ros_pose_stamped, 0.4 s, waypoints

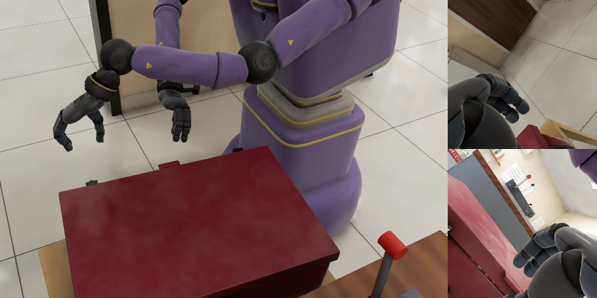R 566 220 176, 32 55 -77, 9 80 60, 33, tips 17 16 106, 26 64 107, 7 64 107. L 784 224 241, 1 17 -99, -99 12 1, 50, tips 16 -8 106, 26 -73 107, 7 -73 107. Camera 879 1000 875, -37 -65 -66, -89 46 5
right_pose: {position: {x: 0.5656, y: 0.2201, z: 0.1762}, orientation: {x: 0.093, y: 0.937, z: 0.306, w: 0.143}}
right_gripper: {position: 0.0325}
right_thumb: {thumb_x: 0.0170, thumb_y: 0.0163, thumb_z: 0.1059}
right_index: {index_x: 0.0263, index_y: 0.0644, index_z: 0.1066}
right_middle: {middle_x: 0.0072, middle_y: 0.0644, middle_z: 0.1066}
left_pose: {position: {x: 0.7838, y: 0.2237, z: 0.2411}, orientation: {x: -0.662, y: 0.744, z: 0.063, w: 0.060}}
left_gripper: {position: 0.0496}
left_thumb: {thumb_x: 0.0162, thumb_y: -0.0077, thumb_z: 0.1058}
left_index: {index_x: 0.0263, index_y: -0.0729, index_z: 0.1065}
left_middle: {middle_x: 0.0072, middle_y: -0.0729, middle_z: 0.1065}

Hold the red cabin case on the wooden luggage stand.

right_pose: {position: {x: 0.5672, y: 0.2194, z: 0.1161}, orientation: {x: 0.092, y: 0.937, z: 0.306, w: 0.143}}
right_gripper: {position: 0.0327}
right_thumb: {thumb_x: 0.0170, thumb_y: 0.0170, thumb_z: 0.1055}
right_index: {index_x: 0.0263, index_y: 0.0646, index_z: 0.1066}
right_middle: {middle_x: 0.0072, middle_y: 0.0646, middle_z: 0.1066}
left_pose: {position: {x: 0.7838, y: 0.2254, z: 0.1817}, orientation: {x: -0.662, y: 0.744, z: 0.063, w: 0.060}}
left_gripper: {position: 0.0499}
left_thumb: {thumb_x: 0.0164, thumb_y: -0.0074, thumb_z: 0.1058}
left_index: {index_x: 0.0263, index_y: -0.0726, index_z: 0.1066}
left_middle: {middle_x: 0.0072, middle_y: -0.0727, middle_z: 0.1066}
